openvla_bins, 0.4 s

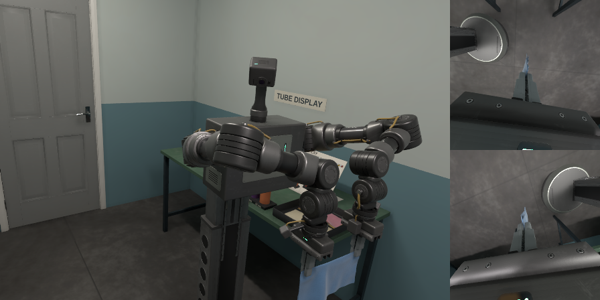R 226 334 858, -7 95 29, -49 -29 82, 2. L 406 315 961, -7 95 29, 49 29 -82, 3. Base. Camera 1636, 7 -95 -30

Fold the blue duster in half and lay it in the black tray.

129 128 128 128 128 128 0 128 128 128 128 128 128 12 128 128 149
